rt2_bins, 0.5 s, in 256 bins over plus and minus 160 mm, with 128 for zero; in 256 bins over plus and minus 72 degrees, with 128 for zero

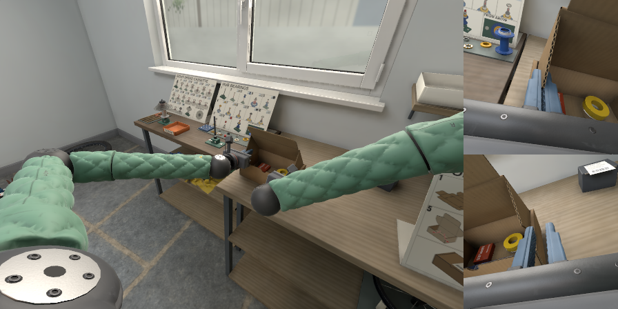R 732 209 880, 98 -8 -19, -9 -99 -5, 16. L 804 448 866, 99 -3 -15, -2 -100 2, 2. Base. Camera 134 61 1326, 69 50 -52, 58 -81 0

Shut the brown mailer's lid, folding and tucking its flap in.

0 139 107 190 168 157 101 218 128 128 128 128 128 128 255 128 128 128
